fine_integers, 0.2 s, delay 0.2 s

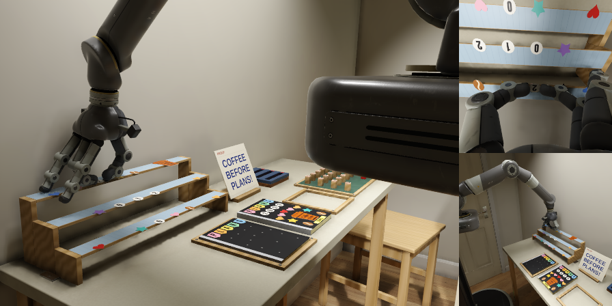R 767 31 140, 14 3 -99, -17 99 1, 16, tips 0 -22 158, 30 109 170, 0 17 160, -30 111 168. Base. Camera -62 492 399, 67 -71 -21, -73 -69 2
76670,3114,13998,-2555,29916,265,1629,0,-2218,15761,3034,10851,16998,0,1741,15975,-3034,11137,16750,0,0,0

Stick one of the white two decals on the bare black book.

76598,3015,14997,-2549,29933,199,167,0,-1876,15612,3034,10958,16893,0,1435,15882,-3034,10161,17339,3,0,-2
